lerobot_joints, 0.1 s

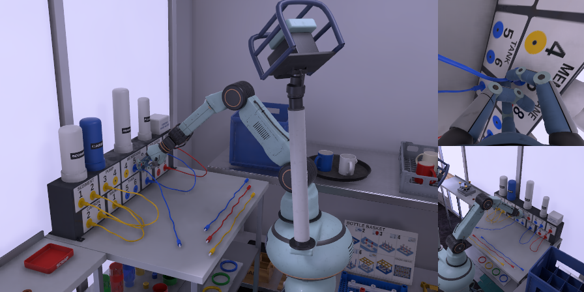R joints 8 31 95 81 15 -77, 690 -41 141, 71 15 -69, 71 -15 69, 17, tips 0 28 100, 9 -6 138, -10 -5 138. Torso joints 286. Base. Camera -283 1545 889, 33 -88 -33, -93 -36 2
{"j1.pos": 8.4, "j2.pos": 31.2, "j3.pos": 94.6, "j4.pos": 80.8, "j5.pos": 15.3, "j6.pos": -77.2, "grip.pos": 12, "thumb_x.pos": 0.0, "thumb_y.pos": 28.1, "thumb_z.pos": 100.1, "index_x.pos": 9.2, "index_y.pos": -5.5, "index_z.pos": 138.2, "middle_x.pos": -9.5, "middle_y.pos": -5.1, "middle_z.pos": 138.1, "t1.pos": 285.9, "forward.pos": 0.0, "left.pos": 0.0, "turn_left.pos": 0.0}

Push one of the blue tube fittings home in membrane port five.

{"j1.pos": 8.5, "j2.pos": 30.8, "j3.pos": 95.7, "j4.pos": 83.7, "j5.pos": 15.2, "j6.pos": -80.3, "grip.pos": 0, "thumb_x.pos": 0.0, "thumb_y.pos": 28.2, "thumb_z.pos": 101.0, "index_x.pos": -3.8, "index_y.pos": -1.8, "index_z.pos": 132.8, "middle_x.pos": 2.0, "middle_y.pos": -3.0, "middle_z.pos": 133.1, "t1.pos": 285.8, "forward.pos": -0.2, "left.pos": 0.0, "turn_left.pos": 0.0}
